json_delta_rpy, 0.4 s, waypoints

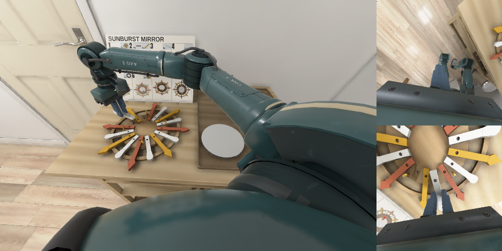R 569 -74 862, 0 0 -100, -46 89 0, 13. L 328 247 975, -1 -1 -100, -3 -100 1, 0. Base. Head -37 46. Camera 94 -49 1190, 56 -42 -72, -61 -80 0

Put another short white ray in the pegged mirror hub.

{"right": {"position": {"x": -0.6, "y": -0.7, "z": -11.1}, "rotation": {"roll": 0.0, "pitch": 0.0, "yaw": -0.1}, "grip": 0.00}, "base": {"forward": -0.1, "left": 0.1, "turn_left": 0.0}}
